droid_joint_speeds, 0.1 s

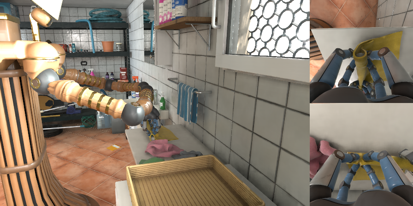R joints 34 71 -90 105 68 -94 29, 657 -69 50, 7 0 -100, 75 65 5, 23, tips 0 -22 176, 21 0 176, 0 21 176, -21 0 176. L joints 34 70 -88 103 67 -95 -72, 669 77 48, 6 -1 -100, 75 65 4, 28, tips 0 20 176, 20 -3 175, 4 -28 178, -23 5 176. Torso joints 278. Base. Camera 264 -1393 611, 29 92 -25, 95 -31 -1

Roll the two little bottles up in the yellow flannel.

[-0.10, 0.02, 0.13, -0.28, 0.33, -0.13, -0.17, 0.91, 0.000, 0.020, -0.003, -0.018, 0.001, -0.005, -0.003, -0.016, -0.005, 0.015, 0.002, -0.007, -0.14, 0.06, 0.13, -0.31, 0.34, -0.17, -0.16, 0.93, 0.000, 0.000, 0.000, 0.000, 0.000, 0.000, 0.000, 0.000, 0.000, 0.000, 0.000, 0.000, 0.000, 0.000, 0.000, 0.00]
